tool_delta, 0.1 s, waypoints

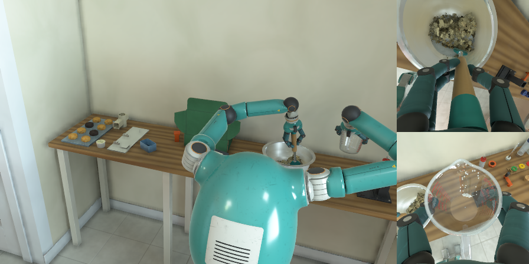R 720 705 1403, 41 71 58, 82 0 -57, 94, tips 0 -56 146, 12 57 147, -12 54 147. L 507 819 1530, 26 95 17, 96 -28 9, 11, tips 0 15 145, 12 -13 146, -12 -13 145. Base. Camera 1027, 2 45 89, 100 -3 0

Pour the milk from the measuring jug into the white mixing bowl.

R501500499500500500485t500536496i500471499m500471498 L513505507496501473490t500470483i500526487m500526486 B500500500
